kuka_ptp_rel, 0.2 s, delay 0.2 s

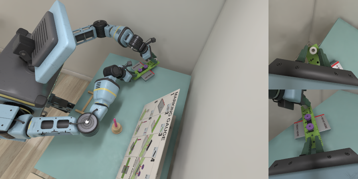R joints 116 -4 -84 82 -134 61 50, 576 208 39, 55 51 -66, 69 -73 1, 14. L joints 114 50 -74 89 -127 71 50, 707 350 46, 64 11 -76, 17 -99 -1, 37. Torso joints 309. Base. Camera 647 -447 862, -6 55 -84, 99 11 0

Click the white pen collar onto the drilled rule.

R: PTP_REL {A1 0.81, A2 0.05, A3 0.74, A4 0.33, A5 0.74, A6 0.72, A7 -0.25}
L: PTP_REL {A1 0.89, A2 -0.04, A3 0.45, A4 0.04, A5 0.65, A6 1.05, A7 -0.51}
